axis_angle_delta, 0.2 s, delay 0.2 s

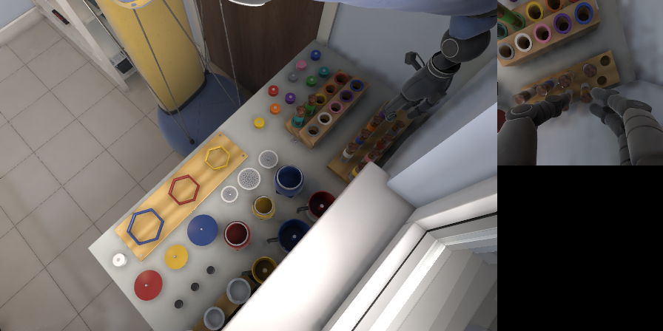R 889 97 938, -1 -1 -100, 48 88 -2, 35, tips 0 -29 176, 15 28 178, -15 28 178. Base. Camera 866 -471 1655, -26 24 -94, 76 65 -4

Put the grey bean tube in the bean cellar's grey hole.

position: 1.6 0.6 -1.9; rotation: -0.20 -0.96 0.21 0.8; thumb: 0.0 0.1 0.0; index: 0.0 0.0 0.0; middle: 0.0 0.0 0.0
